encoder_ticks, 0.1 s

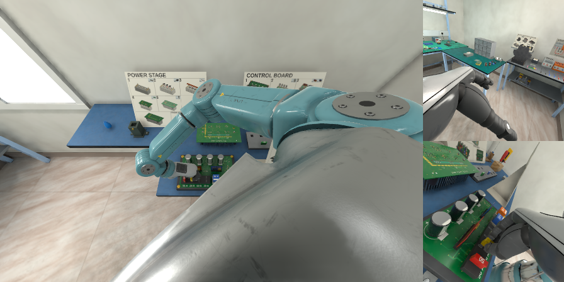R joints 71 11 -113 84 -90 97 32, 306 -134 851, -3 -6 -100, -67 -74 6, 2, tips 15 38 124, 21 56 126, 4 56 125. L joints 134 37 -134 142 66 -106 -148, 421 297 1185, 76 11 -64, 15 -99 0, 96, tips 15 12 123, 21 -106 124, 4 -106 125. Torso joints 403. Base. Head -44 56. Camera 90 -49 1447, 40 -38 -83, -69 -72 0
2857,2173,762,3008,1020,3153,2412,2,15,38,124,21,56,126,4,56,125,3567,2464,527,3658,2799,840,363,96,15,12,123,21,-106,124,4,-106,125,403,0,0,2048,1551,2686

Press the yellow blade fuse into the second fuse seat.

2853,2169,761,2998,1020,3153,2408,0,17,54,118,20,45,121,4,50,122,3567,2464,527,3658,2799,840,363,96,15,12,123,21,-106,124,4,-106,125,403,0,0,2048,1552,2686
